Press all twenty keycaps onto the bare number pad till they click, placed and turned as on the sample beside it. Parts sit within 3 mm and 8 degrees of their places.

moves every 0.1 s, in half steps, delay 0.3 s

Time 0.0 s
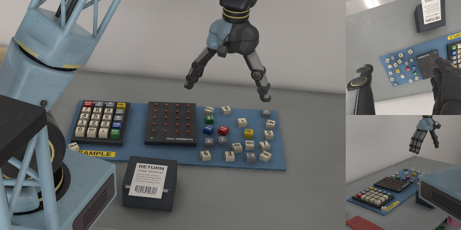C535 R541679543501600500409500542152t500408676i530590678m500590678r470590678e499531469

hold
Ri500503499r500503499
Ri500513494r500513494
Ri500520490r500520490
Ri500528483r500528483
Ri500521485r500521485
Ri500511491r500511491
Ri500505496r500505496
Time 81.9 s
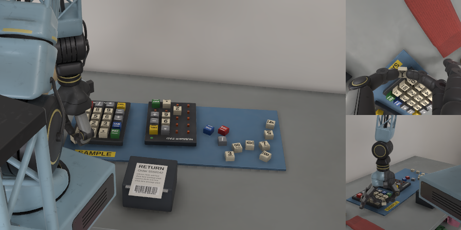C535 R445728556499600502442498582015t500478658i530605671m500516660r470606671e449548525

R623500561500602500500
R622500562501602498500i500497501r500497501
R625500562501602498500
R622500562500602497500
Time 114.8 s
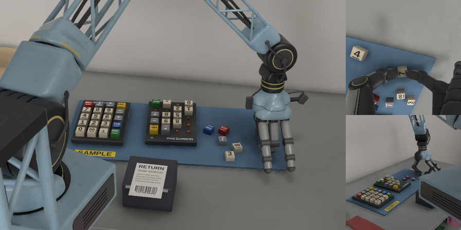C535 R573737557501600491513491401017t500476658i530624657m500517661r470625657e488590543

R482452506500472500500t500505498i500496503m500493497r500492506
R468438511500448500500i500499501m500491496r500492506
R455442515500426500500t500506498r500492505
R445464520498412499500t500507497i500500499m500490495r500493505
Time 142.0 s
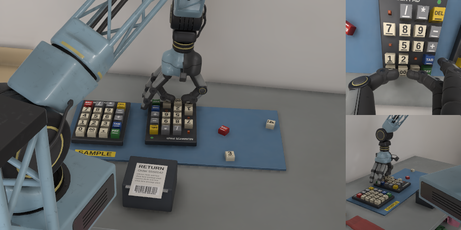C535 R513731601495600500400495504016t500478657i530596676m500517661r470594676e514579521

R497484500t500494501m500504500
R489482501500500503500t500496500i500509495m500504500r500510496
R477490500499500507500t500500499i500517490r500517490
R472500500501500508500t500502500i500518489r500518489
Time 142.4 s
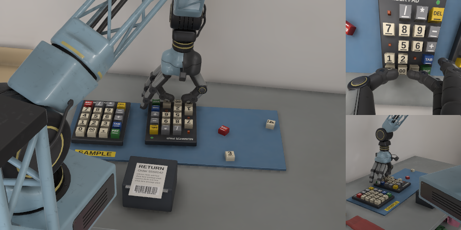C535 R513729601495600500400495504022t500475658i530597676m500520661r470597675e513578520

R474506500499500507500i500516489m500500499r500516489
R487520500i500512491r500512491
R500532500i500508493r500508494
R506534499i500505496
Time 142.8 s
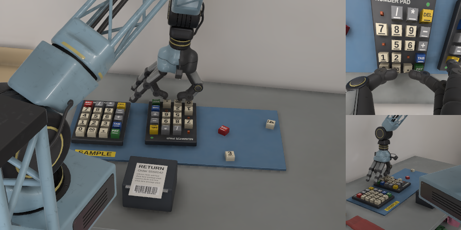C535 R508729601490600500401490504024t500475658i530616664m500522661r470616664e514578519

R503532500r500502498
R498530499t500496505i500504496
R498528499500500503500t500495506i500502498
R498528499t500494507i500502498
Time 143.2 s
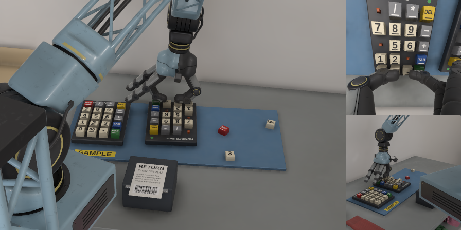C535 R508732601491600500401491504020t500480653i530622659m500523659r470624658e515580521

Rt500493509i500503497m500499502
Rt500492509
R498532499t500491510
R501536498t500490510
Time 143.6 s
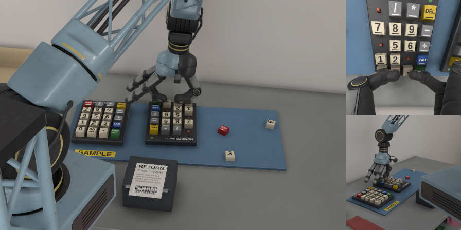C535 R508732601491600501400491504020t500480653i530622659m500523659r470624657e514580521

Rt500489511
Rt500488511m500500503
Rt500487512
Rt500486512m500499503
R498532499t500482512m500502503
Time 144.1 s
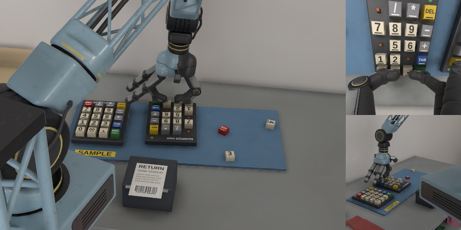C535 R508732601492600501400492504020t500480654i530622660m500522659r470624657e514580521

R500502500t500480512i500504496m500504503
R504474498t500478511m500505502
R521468496499502504500t500479509m500503499
R539474490500504503500
R568484483500508500500t500506495m500500498
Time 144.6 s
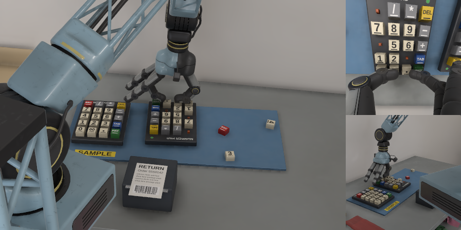C535 R508729601491600501400491504033t500469663i530622659m500525662r470624657e514578520

R597486475500512497500t500513492
R616492470500514497500
R623496468500514497500t500507496
R626502468498514496500
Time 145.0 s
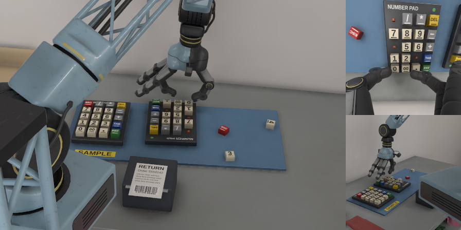C535 R519725599491600501401491509041t500462664i530622659m500526660r470624657e517576515

R626500468499514494500t500502499
R625500470499516494500
R623504468499516494500
R619522470499514494500
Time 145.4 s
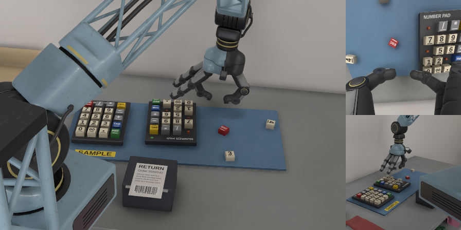C535 R548724591494600501402494520031t500471658i530622659m500526660r470624657e527579507

R609540473498512496500
R580550480498510496500
R550548489
R522530495501502496500
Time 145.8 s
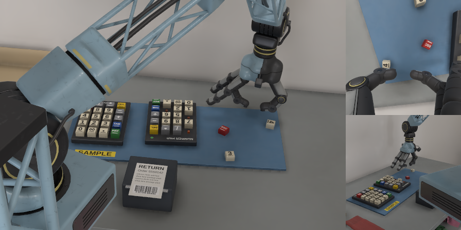C535 R571727586497600501404496529030t500472658i530622659m500526660r470624657e533584503

hold
hold
R499500502500500500500
hold
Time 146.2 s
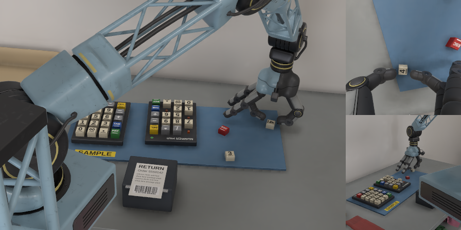C535 R580735583498600501406498533030t500472658i530622660m500526660r470624657e538594503

hold
R497500500
hold
hold
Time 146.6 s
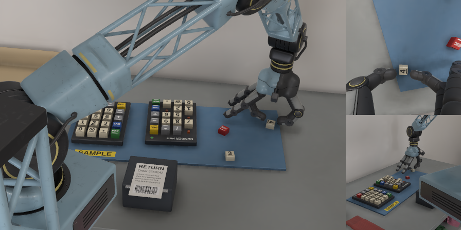C535 R580735583498600501406498533030t500472658i530622660m500526660r470624657e538594503

hold
R497508500t500503500i500503497m500497500
R496516502500502500500t500504500m500495500
R497514500t500504500
Rt500504500m500495500
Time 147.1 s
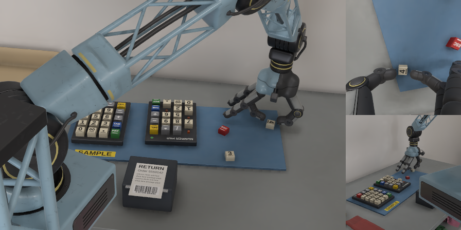C535 R580735583498600501406498533030t500472658i530622660m500526660r470624657e538594503

R500500500t500503500m500495500
Rt500503500m500495500
Rt500504499m500495500
Rt500500499m500498499
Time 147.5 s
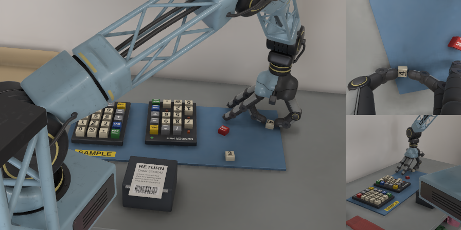C535 R580737583498600501406498534019t500477658i530621660m500519660r470624657e538595504

Rt500502498i500501499m500496497r500497503
R497496500i500499500r500494505
R483474499500510500500t500503498i500499501m500495498r500493506
R464452500500522500500t500504499r500494505
R432438502500542500500i500501499m500494498r500494505
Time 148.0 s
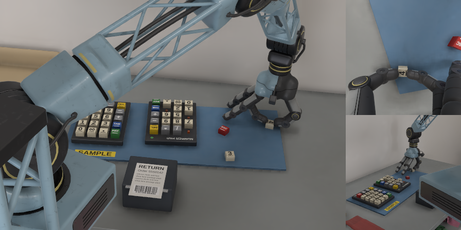C535 R580737584498600501406498534016t500478658i530620661m500517659r470623658e538595504

R403444502498560499500t500504498i500499501m500493497
R382464503498572499500t500505498i500497502m500492497
R375486502498576499500t500506497i500496503m500491496
R375498502499578502500
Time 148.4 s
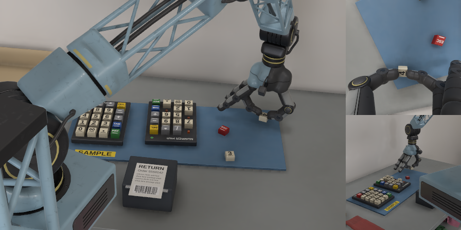C535 R569728584498600502416498554015t500478658i530618663m500517660r470615665e528580506

R375500502499578502500t500507497i500494504m500489495r500498501
R379506503499576502500
R389510503500568500500t500508496i500494504m500488494r500496502
R418514503500550500500t500509496i500493504m500487493r500494504
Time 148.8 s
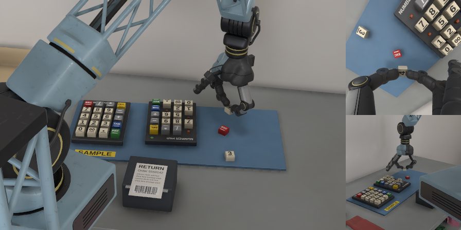C535 R547725584500600502451498587015t500478658i530615665m500517660r470613666e514569512

R446512500499532502500i500493504m500486493r500492505
R477508500499516502500i500494504m500485492r500492505
Rt500509495i500493503
R500500500
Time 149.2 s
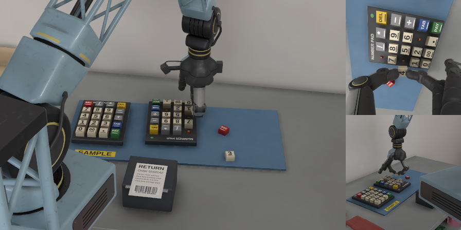C535 R523727585501600502500498600015t500478658i530606671m500517660r470608670e495563522

Ri500497501r500497501
Ri500496502
R500500500
Rr500496501
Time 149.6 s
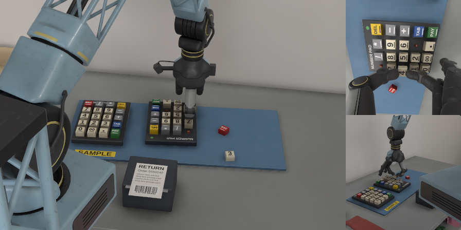C535 R521727585500600502504498600015t500478659i530598675m500516660r470600674e495563523

hold
R500502500
R500508500
R499514502
R499518502
